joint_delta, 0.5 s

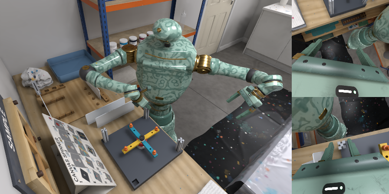R joints 96 40 -91 120 141 -85 -39, 327 -64 147, -42 37 -83, 66 75 0, 44. L joints -25 80 60 110 163 -122 -10, 361 412 274, 15 -54 -83, -96 -27 1, 110. Torso joints 287. Base. Camera 1084 52 934, -72 -12 -68, -20 98 4

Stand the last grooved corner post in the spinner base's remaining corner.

R522691515496532489517500 L500500499500499501499500 B500500500
